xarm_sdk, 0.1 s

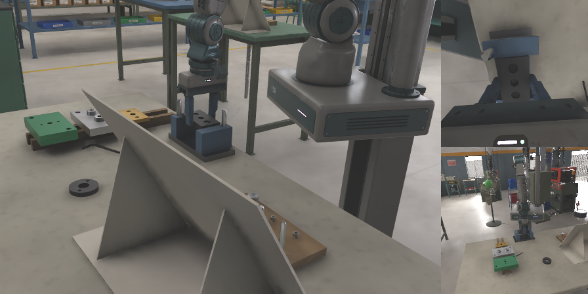R 399 30 897, 2 -4 -100, 93 36 0, 56. Base. Camera 620 1087 1294, -23 -89 -40, -97 24 3
arm.set_servo_cartesian([398.6, 30.2, 897.1, 179.9, 2.4, 111.0])
arm.set_gripper_position(432)
base.move(0.0, 0.0, 0.0)

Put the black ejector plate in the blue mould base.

arm.set_servo_cartesian([398.8, 28.9, 886.0, 180.1, 0.2, 111.0])
arm.set_gripper_position(340)
base.move(-0.1, 0.0, 0.0)
